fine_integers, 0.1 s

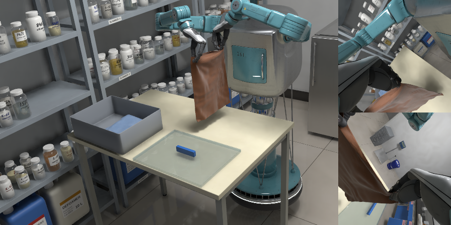R 520 -47 371, 37 0 -93, 1 100 0, 0, tips 12 43 124, 21 48 125, 2 49 125. L 321 -45 368, 21 0 -98, 1 100 0, 0, tips 13 -43 124, 22 -50 125, 4 -48 125. Base. Camera 1858 994 953, -66 -61 -44, -63 76 -12
52009,-4746,37139,113,27612,-3,0,1220,4296,12435,2130,4845,12506,171,4931,12513,32081,-4538,36753,87,29279,19,0,1253,-4348,12413,2162,-4973,12550,379,-4840,12516,0,0,0

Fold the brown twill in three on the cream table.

52105,-6880,36921,106,27620,-26,0,1844,7373,10899,1856,2833,11465,472,3968,11953,31932,-6723,36576,66,29287,-9,0,1852,-7287,10974,1856,-2869,11508,493,-3899,11971,0,16,0
